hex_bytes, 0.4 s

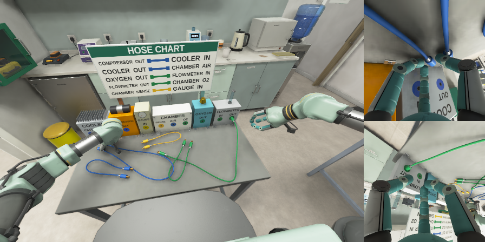R 356 458 450, -37 81 46, -87 -12 -48, 18, tips 0 -34 146, 8 4 147, -7 4 147. L -425 612 448, -52 80 29, -34 12 -93, 18, tips 0 34 147, 8 -4 147, -7 -4 147. Base. Camera 1484, 0 70 71, 100 0 0

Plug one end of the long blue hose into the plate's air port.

800800800800800800E03800800800800800800800800800800800800800800800EB48007AC8037D58137FC82F819803800800800
